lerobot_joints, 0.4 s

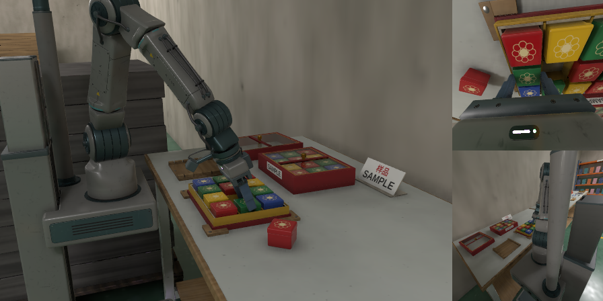R joints 79 20 27 123 16 28 -68, 360 -334 52, 34 0 -94, 1 100 0, 54. Torso joints 409. Base. Camera 21 -1240 453, 29 92 -27, 95 -31 -3
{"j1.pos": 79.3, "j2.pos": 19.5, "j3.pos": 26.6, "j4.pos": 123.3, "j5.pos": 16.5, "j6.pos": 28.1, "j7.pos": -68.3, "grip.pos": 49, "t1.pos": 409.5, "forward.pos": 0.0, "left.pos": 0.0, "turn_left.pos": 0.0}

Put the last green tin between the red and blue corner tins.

{"j1.pos": 79.9, "j2.pos": 19.7, "j3.pos": 27.0, "j4.pos": 123.5, "j5.pos": 17.2, "j6.pos": 27.8, "j7.pos": -69.1, "grip.pos": 58, "t1.pos": 409.3, "forward.pos": 0.0, "left.pos": 0.0, "turn_left.pos": 0.0}
